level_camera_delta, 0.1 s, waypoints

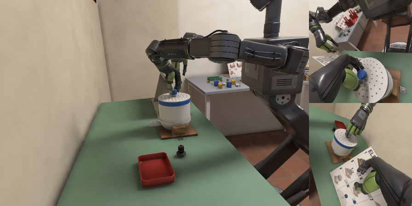R 139 226 1212, -1 100 -1, -75 -1 -66, 32, tips 15 23 124, 24 70 126, 6 71 125, -10 41 66, -21 39 59. L 74 254 959, -1 100 0, -61 -1 -79, 28, tips 15 -25 124, 24 -68 125, 6 -68 126, -10 -41 66, -21 -39 59. Base. Camera 457, -2 31 95, 100 7 0

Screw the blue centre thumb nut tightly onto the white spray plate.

R500500501500500500501t500500500m500500500r500500500l499500500 L500500500501478500497t500501500i500504500m500503500r500500500l500500500 B501500500
